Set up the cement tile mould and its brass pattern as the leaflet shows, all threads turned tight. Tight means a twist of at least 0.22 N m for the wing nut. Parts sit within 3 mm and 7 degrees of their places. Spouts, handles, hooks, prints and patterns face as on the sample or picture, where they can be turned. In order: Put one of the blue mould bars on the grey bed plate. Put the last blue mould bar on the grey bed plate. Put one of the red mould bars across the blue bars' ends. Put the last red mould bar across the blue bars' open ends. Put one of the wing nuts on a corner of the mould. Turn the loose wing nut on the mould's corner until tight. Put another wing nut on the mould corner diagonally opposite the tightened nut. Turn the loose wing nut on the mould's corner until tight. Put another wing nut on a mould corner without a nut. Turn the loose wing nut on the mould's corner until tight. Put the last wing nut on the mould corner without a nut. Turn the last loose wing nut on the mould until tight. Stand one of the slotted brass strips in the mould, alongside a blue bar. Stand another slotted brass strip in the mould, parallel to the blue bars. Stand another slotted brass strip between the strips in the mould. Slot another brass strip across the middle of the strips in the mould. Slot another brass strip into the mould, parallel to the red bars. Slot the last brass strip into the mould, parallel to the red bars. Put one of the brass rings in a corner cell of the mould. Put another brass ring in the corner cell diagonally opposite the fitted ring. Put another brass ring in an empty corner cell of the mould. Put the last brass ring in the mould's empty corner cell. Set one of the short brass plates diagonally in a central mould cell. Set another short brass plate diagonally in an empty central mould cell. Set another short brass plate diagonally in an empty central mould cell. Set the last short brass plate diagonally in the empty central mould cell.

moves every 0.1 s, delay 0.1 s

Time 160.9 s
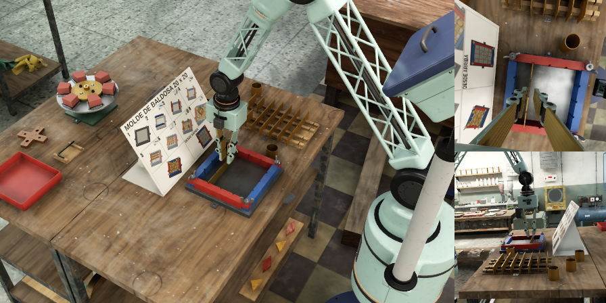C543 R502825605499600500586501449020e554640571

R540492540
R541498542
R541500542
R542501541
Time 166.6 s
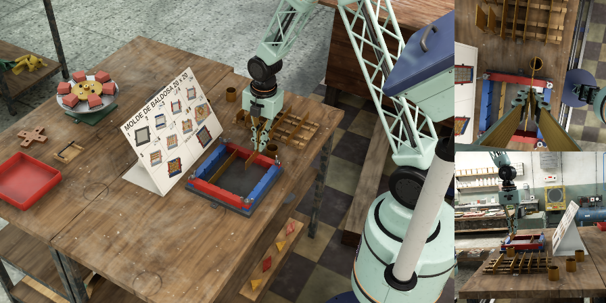C543 R527818601499600499586500449002e571629568

R475501456497500502500
R481507467
R488513479497500501500
R494517491
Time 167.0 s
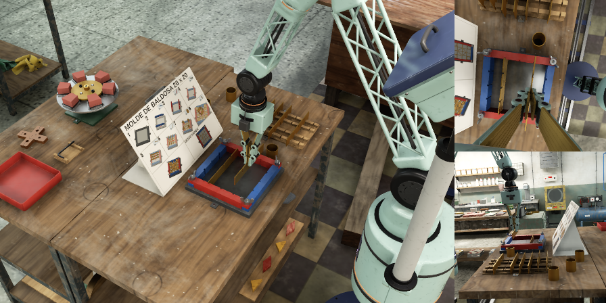C543 R519820587498600498586500449002e565630561

R498516498
R500510501
R500505501
R500501500
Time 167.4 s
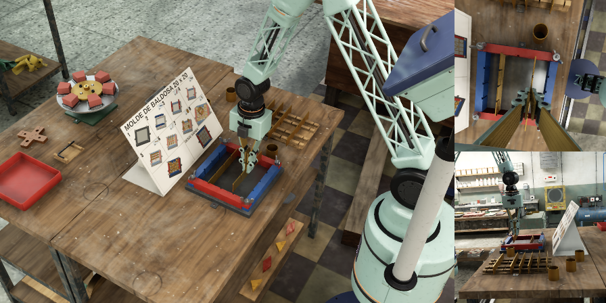C543 R519825586498600496586500449002e561633564

hold
hold
hold
R500501501
R500503501
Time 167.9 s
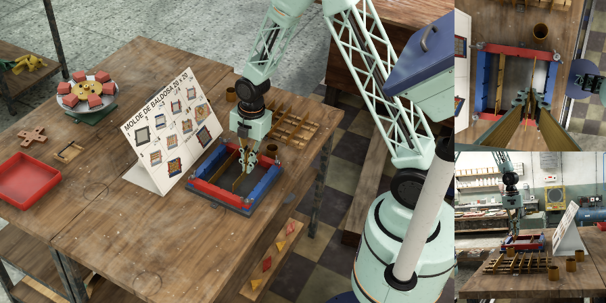C543 R519826586498600496586500449002e561633564

R499504501
R500504500501500500500
R501504501
R501503501
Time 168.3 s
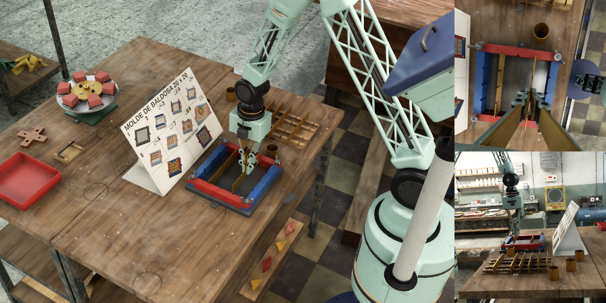C543 R518827587498600497586500449002e559634565

R501504501
R500506500501500499500
R499509499502500498500
R499512499503500498500
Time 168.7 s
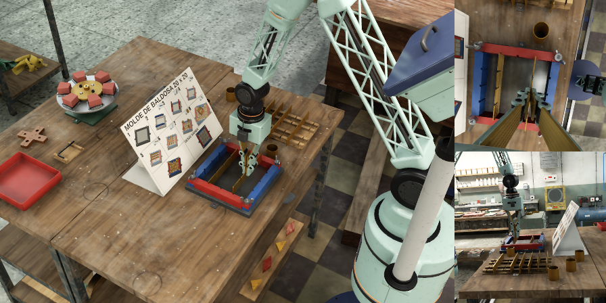C543 R518830587500600499586500449002e556636565

R500513499
R500512499
R500508499
R500505500
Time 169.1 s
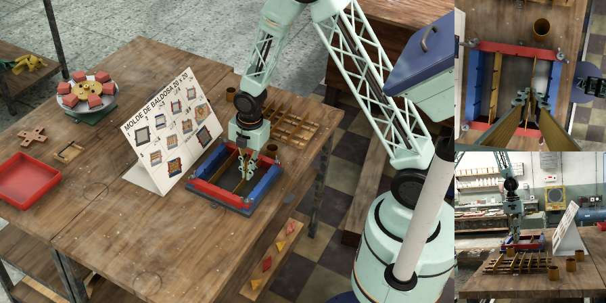C543 R518835587500600501586500449003e552639566

R500502500
hold
hold
R500500500
hold
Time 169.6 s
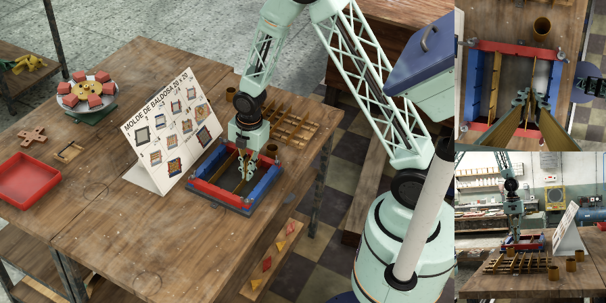C543 R518835586500600501586500449002e552639566

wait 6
R499500500500500500514
hold
hold
hold
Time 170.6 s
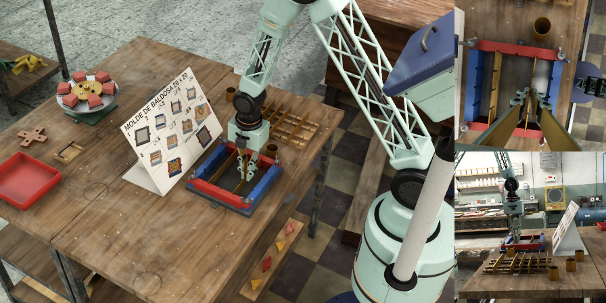C543 R518835586500600501586500449020e552639566

hold
hold
R501498501
R502491502
R505482506
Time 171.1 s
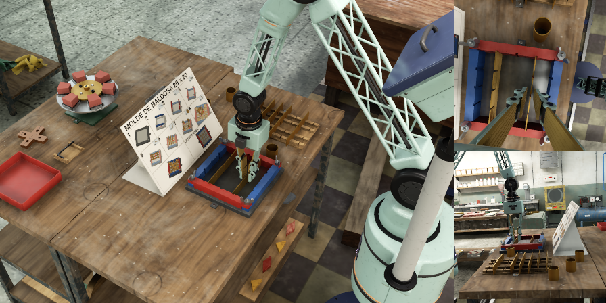C543 R518834587500600500586500449020e553638565

R512475516
R520474528
R527481539
R532490544
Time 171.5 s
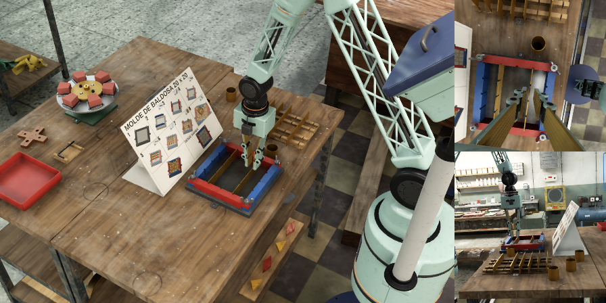C543 R526824597499600500586501449020e566632568

R534497547
R535499548
R534500548
R534501548
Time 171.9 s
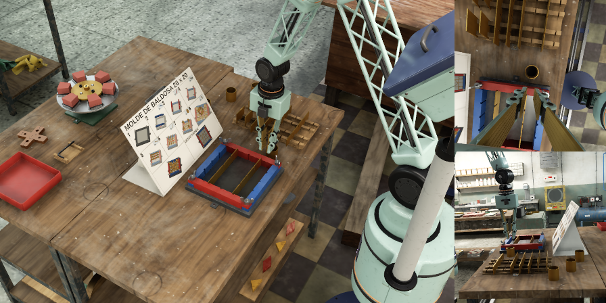C543 R539823616499600499586501449020e576632580

R534501547
R534501547
R535501548
R535501548
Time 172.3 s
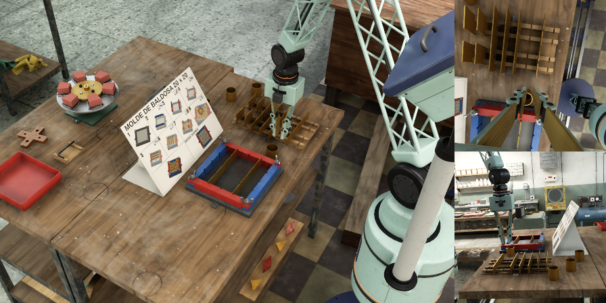C543 R553823636499600499586500449020e586634591

R534501548
R533502546501499499500
R530505542
R525509534
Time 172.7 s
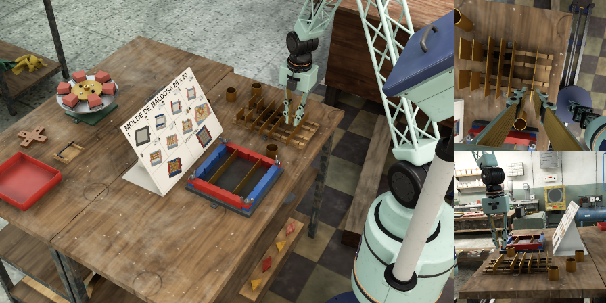C543 R567823654498600498586500449020e595637602

R515513521
R507515510
R501511503
R500506500
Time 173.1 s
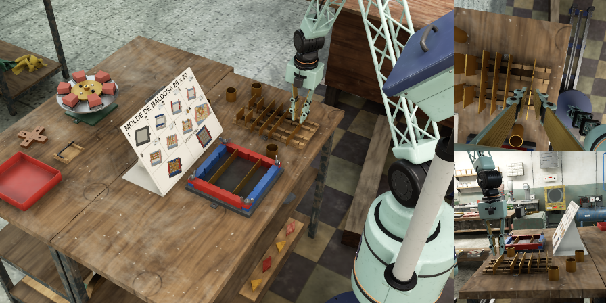C543 R571828660499600499586500449020e596641608

hold
hold
hold
R500501500
